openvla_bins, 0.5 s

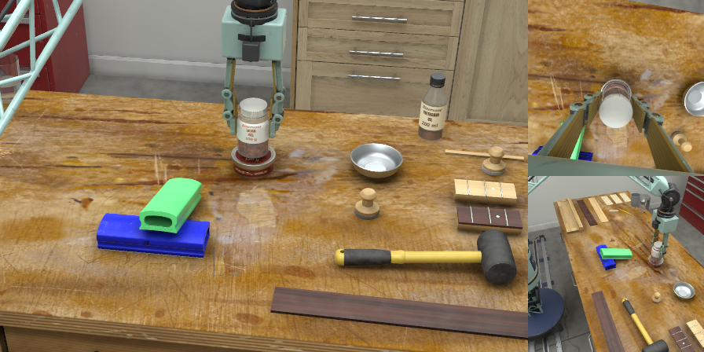R -22 -110 1797, -1 83 55, 99 7 -8, 67. Camera 1019, 1 -83 -56

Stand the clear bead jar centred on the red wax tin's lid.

128 133 131 128 128 128 73
